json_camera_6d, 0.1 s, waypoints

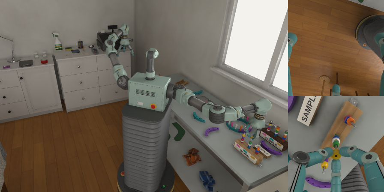R 705 263 1371, -2 87 49, -91 19 -38, 16, tips 0 -15 146, 14 8 147, -14 8 146. L -185 -414 2057, -2 87 49, 94 18 -29, 142, tips 0 82 147, 71 -41 147, -71 -41 147. Base. Camera 1044, 2 -87 -49
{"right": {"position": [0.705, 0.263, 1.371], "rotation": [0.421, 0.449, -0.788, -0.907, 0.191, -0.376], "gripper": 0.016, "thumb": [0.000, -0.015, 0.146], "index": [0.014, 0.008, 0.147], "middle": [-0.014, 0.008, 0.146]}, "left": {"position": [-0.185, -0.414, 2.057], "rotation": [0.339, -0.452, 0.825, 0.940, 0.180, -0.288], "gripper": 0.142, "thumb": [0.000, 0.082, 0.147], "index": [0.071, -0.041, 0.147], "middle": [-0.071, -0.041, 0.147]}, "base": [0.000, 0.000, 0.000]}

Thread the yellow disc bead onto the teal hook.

{"right": {"position": [0.704, 0.271, 1.376], "rotation": [0.423, 0.440, -0.792, -0.906, 0.189, -0.378], "gripper": 0.001, "thumb": [0.000, -0.012, 0.145], "index": [0.010, 0.006, 0.145], "middle": [-0.012, 0.006, 0.145]}, "left": {"position": [-0.185, -0.414, 2.058], "rotation": [0.340, -0.453, 0.824, 0.940, 0.179, -0.289], "gripper": 0.142, "thumb": [0.000, 0.082, 0.147], "index": [0.071, -0.041, 0.147], "middle": [-0.071, -0.041, 0.147]}, "base": [0.000, 0.000, 0.001]}
